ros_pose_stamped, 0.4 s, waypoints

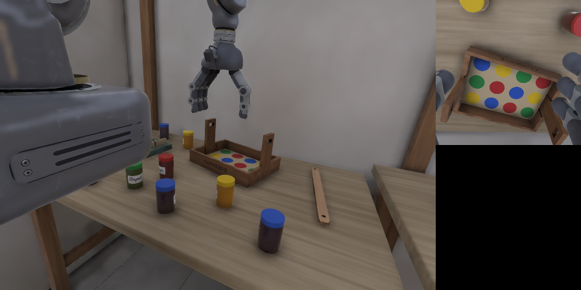R 530 -4 259, 0 1 -100, 2 100 1, 121, tips 0 -76 176, 30 69 178, 0 69 178, -30 69 178. Base. Camera -53 -277 364, 86 40 -33, 44 -90 5
pose: {position: {x: 0.5299, y: -0.0040, z: 0.2591}, orientation: {x: -0.008, y: -1.000, z: -0.006, w: 0.001}}
gripper: {position: 0.1209}
thumb: {thumb_x: 0.0000, thumb_y: -0.0757, thumb_z: 0.1764}
index: {index_x: 0.0303, index_y: 0.0686, index_z: 0.1782}
middle: {middle_x: 0.0000, middle_y: 0.0686, middle_z: 0.1782}
ring: {ring_x: -0.0303, ring_y: 0.0686, ring_z: 0.1782}
base: {forward: 0.0000, left: 0.0000, turn_left: 0.000}

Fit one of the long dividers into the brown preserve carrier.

pose: {position: {x: 0.5392, y: 0.0935, z: 0.2464}, orientation: {x: 0.000, y: -1.000, z: 0.000, w: 0.000}}
gripper: {position: 0.0921}
thumb: {thumb_x: 0.0000, thumb_y: -0.0637, thumb_z: 0.1754}
index: {index_x: 0.0303, index_y: 0.0494, index_z: 0.1780}
middle: {middle_x: 0.0000, middle_y: 0.0494, middle_z: 0.1780}
ring: {ring_x: -0.0303, ring_y: 0.0494, ring_z: 0.1780}
